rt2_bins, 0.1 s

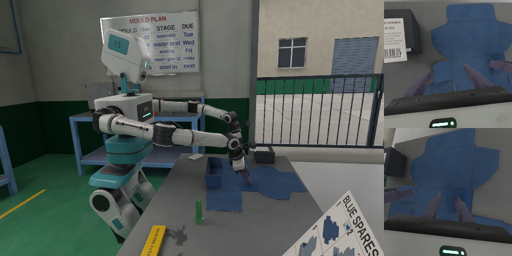R 678 -59 35, 33 39 -86, 4 -91 -40, 45. L 670 130 56, 32 -13 -94, 5 -99 15, 101. Base. Camera 610 -1092 544, -19 95 -23, 98 19 -4

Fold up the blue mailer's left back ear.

0 128 127 128 128 128 128 165 128 126 134 116 127 128 57 128 128 128
